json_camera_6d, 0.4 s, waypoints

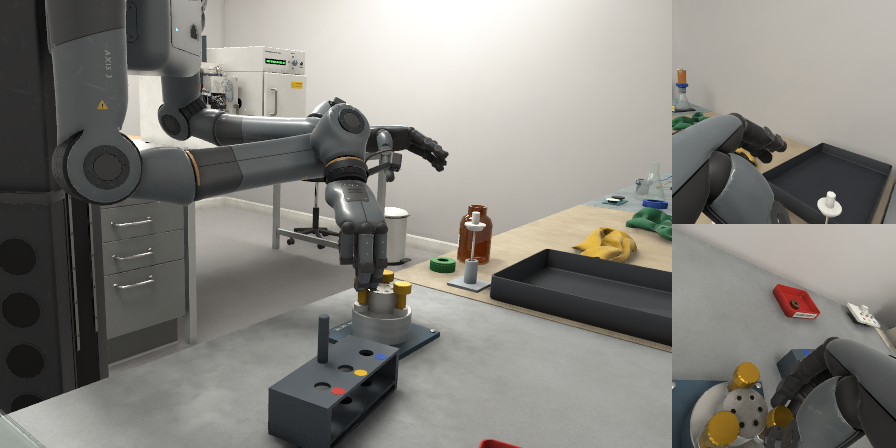R 40 74 805, -3 98 21, 22 21 -95, 17, tips 17 30 123, 25 63 125, 6 64 125, -14 43 56. L 158 -115 1131, 43 77 -47, -90 35 -25, 96, tips 17 13 122, 29 -106 123, 6 -107 125, -18 -107 121. Base. Camera 337, 4 -98 -21
{"right": {"position": [0.040, 0.074, 0.805], "rotation": [0.975, -0.014, 0.221, 0.219, 0.212, -0.952], "gripper": 0.017, "thumb": [0.017, 0.030, 0.123], "index": [0.025, 0.063, 0.125], "middle": [0.006, 0.064, 0.125], "ring": [-0.014, 0.043, 0.056]}, "left": {"position": [0.158, -0.115, 1.131], "rotation": [0.025, -0.532, -0.846, -0.904, 0.350, -0.247], "gripper": 0.096, "thumb": [0.017, 0.013, 0.122], "index": [0.029, -0.106, 0.123], "middle": [0.006, -0.107, 0.125], "ring": [-0.018, -0.107, 0.121]}, "base": [0.000, 0.000, 0.000]}

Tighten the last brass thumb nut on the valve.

{"right": {"position": [0.040, 0.075, 0.804], "rotation": [0.935, -0.042, 0.352, 0.352, 0.208, -0.913], "gripper": 0.019, "thumb": [0.017, 0.028, 0.123], "index": [0.025, 0.064, 0.124], "middle": [0.006, 0.065, 0.125], "ring": [-0.014, 0.043, 0.056]}, "left": {"position": [0.158, -0.115, 1.131], "rotation": [0.024, -0.532, -0.846, -0.904, 0.351, -0.246], "gripper": 0.096, "thumb": [0.017, 0.013, 0.122], "index": [0.029, -0.106, 0.124], "middle": [0.006, -0.107, 0.125], "ring": [-0.018, -0.107, 0.121]}, "base": [0.000, 0.000, 0.000]}
